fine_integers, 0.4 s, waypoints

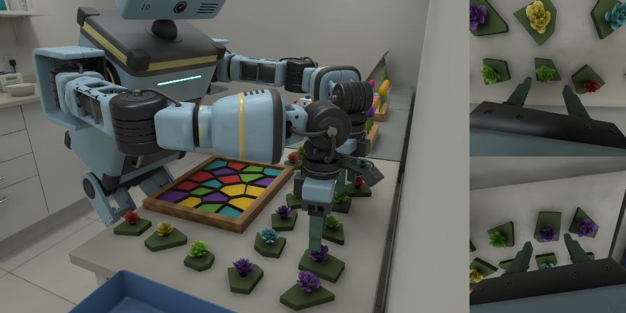R 659 -170 73, -1 0 -100, 26 -96 0, 63. L 629 75 72, 1 1 -100, 5 100 1, 63. Base. Camera 861 -688 432, -56 75 -35, 81 58 -4
65930,-16950,7313,31104,4153,-113,6300,62905,7521,7181,831,31332,85,6256,0,0,0

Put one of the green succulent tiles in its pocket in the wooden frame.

65949,-16975,7300,31103,4151,-117,6300,62491,7519,7248,828,31445,46,6256,-30,15,0
